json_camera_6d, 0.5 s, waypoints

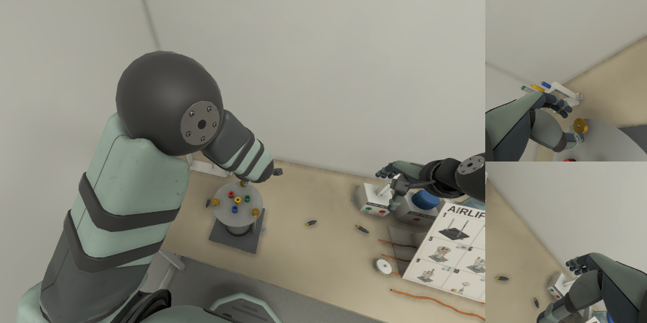R 349 69 423, 0 67 74, 27 -71 65, 81, tips 13 -10 103, 18 89 104, 3 90 105, -11 90 102. L 2 62 625, -1 68 73, 31 70 -65, 37, tips 12 -15 104, 20 -64 105, 5 -64 105, -8 -34 55. Base. Camera 717, 0 -68 -73
{"right": {"position": [0.349, 0.069, 0.423], "rotation": [-0.962, -0.202, 0.186, 0.275, -0.711, 0.648], "gripper": 0.081, "thumb": [0.013, -0.010, 0.103], "index": [0.018, 0.089, 0.104], "middle": [0.003, 0.090, 0.105], "ring": [-0.011, 0.090, 0.102]}, "left": {"position": [0.002, 0.062, 0.625], "rotation": [0.952, -0.219, 0.213, 0.305, 0.698, -0.647], "gripper": 0.037, "thumb": [0.012, -0.015, 0.104], "index": [0.020, -0.064, 0.105], "middle": [0.005, -0.064, 0.105], "ring": [-0.008, -0.034, 0.055]}, "base": [0.000, 0.000, 0.000]}

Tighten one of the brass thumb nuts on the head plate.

{"right": {"position": [0.349, 0.069, 0.423], "rotation": [-0.961, -0.201, 0.192, 0.278, -0.710, 0.647], "gripper": 0.081, "thumb": [0.013, -0.010, 0.103], "index": [0.018, 0.089, 0.104], "middle": [0.003, 0.090, 0.105], "ring": [-0.011, 0.090, 0.102]}, "left": {"position": [0.001, 0.079, 0.641], "rotation": [0.952, -0.219, 0.214, 0.306, 0.698, -0.647], "gripper": 0.036, "thumb": [0.012, -0.015, 0.104], "index": [0.020, -0.064, 0.105], "middle": [0.005, -0.063, 0.105], "ring": [-0.009, -0.034, 0.055]}, "base": [0.000, 0.000, 0.000]}
